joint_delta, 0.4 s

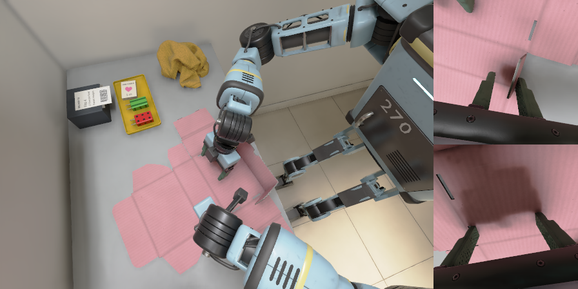R joints 81 35 -70 99 52 -82 45, 537 -154 17, 26 7 -96, -25 97 0, 90. L joints 108 5 -100 54 99 -71 61, 598 4 54, -3 -17 -98, -24 96 -16, 33. Torso joints 430. Base. Camera 629 43 646, -18 -38 -91, -94 34 5

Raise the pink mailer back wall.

R494498496492502509492501 L495436493351526378422492
